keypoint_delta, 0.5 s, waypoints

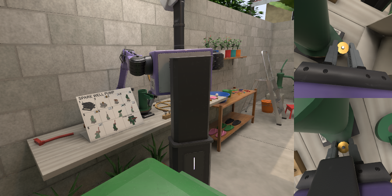R 1 403 1446, -37 90 -22, -52 0 86, 29. L -113 401 1349, 62 69 -38, -52 0 -85, 27. Base. Camera 1282, -1 23 97, 100 5 0

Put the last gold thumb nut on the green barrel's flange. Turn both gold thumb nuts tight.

R490499513538498477500498470 L490500473532501535509501570
